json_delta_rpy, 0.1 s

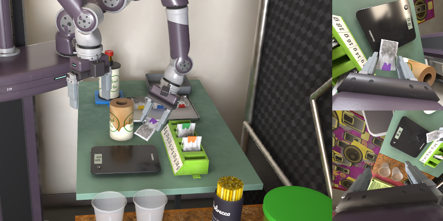R 344 48 281, 0 0 -100, 0 100 0, 94. L 302 320 106, -15 -41 -90, -89 -34 30, 54. Base. Camera 1303 -617 793, -64 64 -42, 69 72 5

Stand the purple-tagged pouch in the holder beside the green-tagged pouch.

{"left": {"position": {"x": -2.8, "y": 13.7, "z": 4.3}, "rotation": {"roll": 4.3, "pitch": 2.3, "yaw": 2.3}}}
